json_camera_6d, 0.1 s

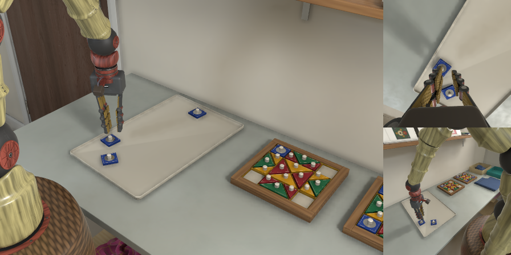R -240 -8 1376, 1 83 56, 99 6 -9, 24. Base. Camera 832, 1 -83 -56
{"arm": {"position": [-0.240, -0.008, 1.376], "rotation": [0.108, -0.557, 0.824, 0.994, 0.055, -0.093], "gripper": 0.024}, "base": [0.000, 0.000, 0.000]}

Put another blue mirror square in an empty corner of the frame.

{"arm": {"position": [-0.255, 0.003, 1.388], "rotation": [0.114, -0.557, 0.822, 0.994, 0.064, -0.094], "gripper": 0.024}, "base": [0.000, 0.000, 0.000]}
